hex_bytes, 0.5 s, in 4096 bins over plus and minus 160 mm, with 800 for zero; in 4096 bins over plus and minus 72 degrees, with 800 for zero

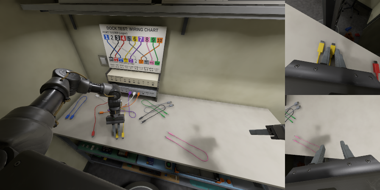R 504 412 208, -2 90 43, 100 -1 6, 50. L -168 639 311, 7 77 -64, -99 0 -11, 17. Base. Camera 656, 0 69 73, 100 0 0

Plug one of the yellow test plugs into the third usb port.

8008008008008008008B58458007BE800800800FFE800800800
